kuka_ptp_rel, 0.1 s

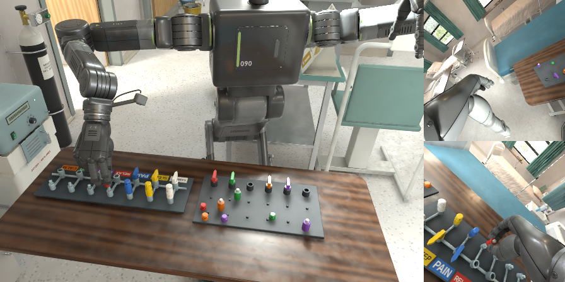R joints 116 92 -118 118 -116 56 -139, 419 -436 940, 0 0 -100, 99 -12 0, 7, tips 15 37 124, 24 59 125, 6 58 125, -10 43 56, -22 42 51. L joints 120 65 -65 121 95 -107 56, 352 267 1226, 0 0 -100, -100 0 0, 96, tips 15 12 123, 21 -106 124, 4 -106 125, -13 -107 122, -28 -104 102. Torso joints 284. Base. Camera 1052 -239 1476, -82 8 -57, 9 100 0

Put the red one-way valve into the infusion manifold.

R: PTP_REL {A1 -0.35, A2 -0.06, A3 -0.20, A4 -0.06, A5 -0.37, A6 -0.46, A7 0.26}
R: GRIP(0.0)
